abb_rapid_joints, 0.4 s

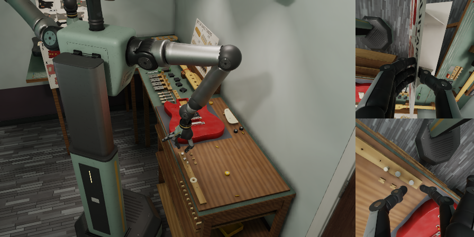R joints 18 105 -103 137 -6 -28 13, 85 -394 72, 2 8 -100, 22 97 8, 26, tips 0 -25 145, 23 102 129, 0 19 147, -23 103 129. L joints 157 62 -147 118 -84 21 -3, 433 413 402, 6 5 -100, 72 69 8, 0, tips 0 9 144, 23 -6 146, 0 -6 146, -23 -6 146. Torso joints 870. Base. Camera -1059 -747 1122, 77 26 -59, 33 -94 2
T_ROB_R: MoveAbsJ [18.1,105.0,-102.5,137.1,-5.8,-28.0,12.7], vmax, fine, tool0;
T_ROB_R: g_MoveTo 26.4;
T_ROB_R: Set_thumb [0.0,-25.5,145.1];
T_ROB_R: Set_index [23.0,102.4,129.0];
T_ROB_R: Set_middle [0.0,18.6,146.7];
T_ROB_R: Set_ring [-23.0,102.6,129.1];
T_ROB_L: MoveAbsJ [157.1,62.5,-146.7,118.2,-83.7,21.3,-3.0], vmax, fine, tool0;
T_ROB_L: g_MoveTo 0.0;
T_ROB_L: Set_thumb [0.0,9.1,143.8];
T_ROB_L: Set_index [23.0,-6.1,145.7];
T_ROB_L: Set_middle [0.0,-6.1,145.7];
T_ROB_L: Set_ring [-23.0,-6.0,145.6];
Set_torso [870.5];
Set_base [0.0,0.0,0.0];

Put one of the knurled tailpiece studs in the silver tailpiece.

T_ROB_R: MoveAbsJ [17.8,104.6,-103.0,136.8,-4.9,-28.0,12.3], vmax, fine, tool0;
T_ROB_R: g_MoveTo 21.0;
T_ROB_R: Set_thumb [0.0,-22.9,144.7];
T_ROB_R: Set_index [23.0,102.4,129.2];
T_ROB_R: Set_middle [0.0,16.6,146.1];
T_ROB_R: Set_ring [-23.0,102.5,128.2];
T_ROB_L: MoveAbsJ [157.3,62.5,-146.7,118.3,-83.8,21.3,-2.9], vmax, fine, tool0;
T_ROB_L: Set_thumb [0.0,-12.7,130.9];
T_ROB_L: Set_index [23.0,8.5,138.2];
T_ROB_L: Set_middle [0.0,7.8,138.8];
T_ROB_L: Set_ring [-23.0,8.1,138.5];
Set_base [-0.1,0.0,0.0];
